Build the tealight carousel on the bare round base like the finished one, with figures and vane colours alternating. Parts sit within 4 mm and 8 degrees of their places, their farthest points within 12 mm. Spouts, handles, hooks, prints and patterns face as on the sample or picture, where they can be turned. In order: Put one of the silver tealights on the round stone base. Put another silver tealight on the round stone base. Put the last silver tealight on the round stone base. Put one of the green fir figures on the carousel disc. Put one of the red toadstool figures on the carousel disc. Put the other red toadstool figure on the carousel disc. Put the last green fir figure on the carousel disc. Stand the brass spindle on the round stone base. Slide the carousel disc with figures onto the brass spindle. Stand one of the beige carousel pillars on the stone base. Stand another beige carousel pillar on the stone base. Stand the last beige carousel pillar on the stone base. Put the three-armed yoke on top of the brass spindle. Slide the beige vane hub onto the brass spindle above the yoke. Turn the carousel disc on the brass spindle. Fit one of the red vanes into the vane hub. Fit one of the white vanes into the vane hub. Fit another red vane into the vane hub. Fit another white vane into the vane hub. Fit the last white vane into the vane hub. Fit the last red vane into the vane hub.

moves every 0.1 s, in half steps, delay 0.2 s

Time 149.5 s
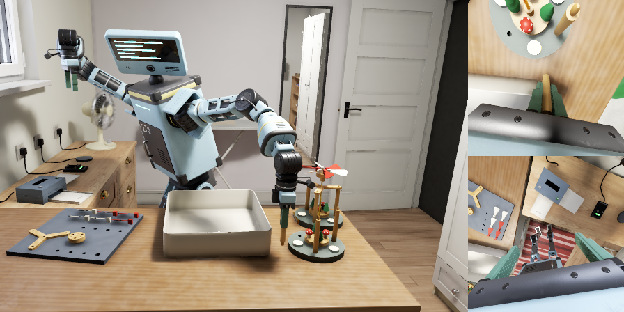C516 R321551673500600500443500582110e309532740 L546642537499600499501499400014e517552598

L559502592e537494576
L544512570500500500500e524502552
L527518543e513506527
L512514521e505506511
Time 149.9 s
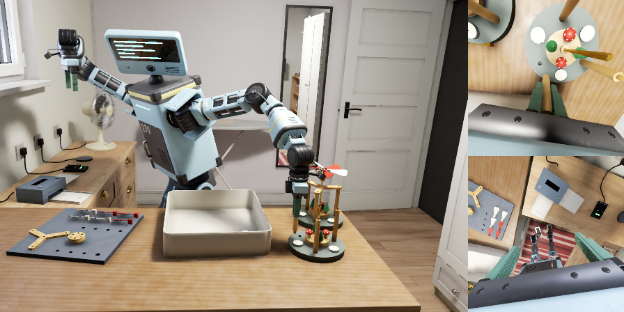C516 R321551674500600500443500582110e309532740 L560643559499600499501499400014e526547615

Le502502502
hold
hold
hold
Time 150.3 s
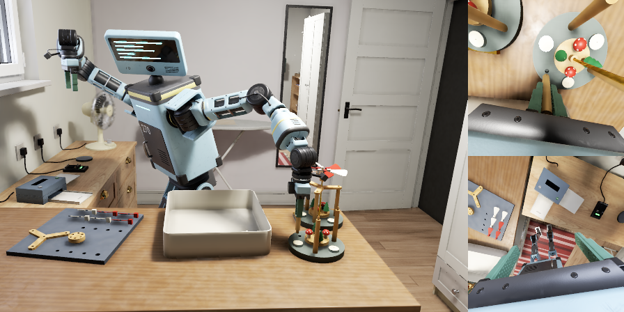C516 R321551673500600500443500582110e309532740 L562645563499600499501499400014e528548618

hold
hold
L500498500500500502500
hold
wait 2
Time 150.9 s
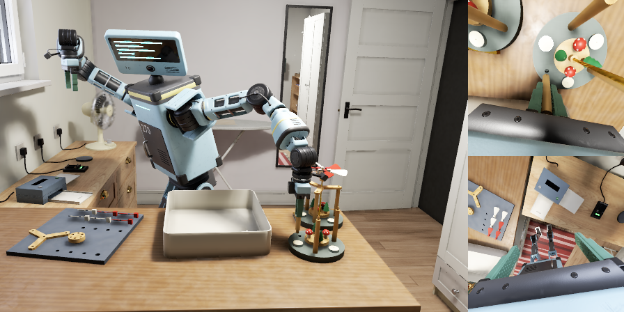C516 R321551673500600500443500582110e309532740 L562645563499600499501499400014e528548618

L502502500
L504506500
L506508501498500498500
L508508501
L508506501
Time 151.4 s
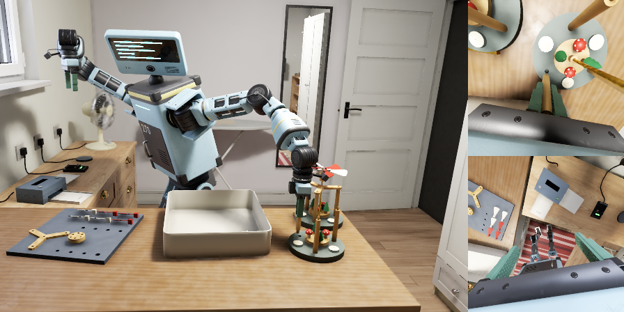C516 R321551673500600500443500582110e309532740 L562646563499600499501499400014e528549618

L506508499
L506508499
L504510500
L500510502
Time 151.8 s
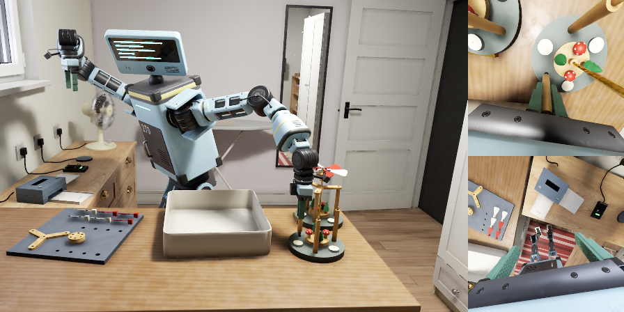C516 R321551673500600500443500582110e309532740 L564647563499600498501498400014e529551618

L500510500
L500510500
L500514500
L500516500
